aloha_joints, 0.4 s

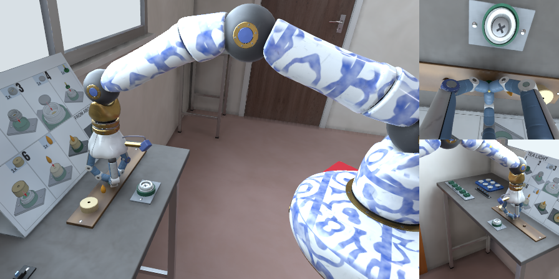R joints -13 65 5 57 -6 58 -69, 653 158 14, 0 -1 -100, 5 100 -1, 1, tips 0 -8 132, 7 4 132, -7 4 132. Torso joints 518. Camera 172 584 487, 40 -78 -48, -87 -49 8
[-0.225, 1.135, 0.082, 1.002, -0.097, 1.006, -1.212, 0.00, 0.000, -0.008, 0.132, 0.007, 0.004, 0.132, -0.007, 0.004, 0.132, 0.518]

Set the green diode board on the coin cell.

[-0.210, 0.954, 0.088, 1.224, -0.097, 0.965, -1.208, 0.00, 0.000, -0.004, 0.129, 0.001, 0.001, 0.127, -0.001, 0.000, 0.128, 0.518]
